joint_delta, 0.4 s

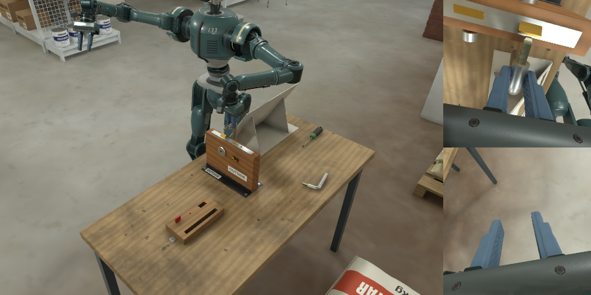R joints 105 68 -80 88 -83 79 -3, 552 -376 463, 52 24 -82, 42 -91 1, 36. L joints 72 73 -72 105 -91 98 25, 401 378 248, -11 -1 -99, -12 -99 2, 18. Torso joints 497. Base. Camera 1498 1143 1131, -64 -48 -60, -60 80 0

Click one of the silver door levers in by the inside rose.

R500499500499500500499500 L479548495549488475498482 B500500500
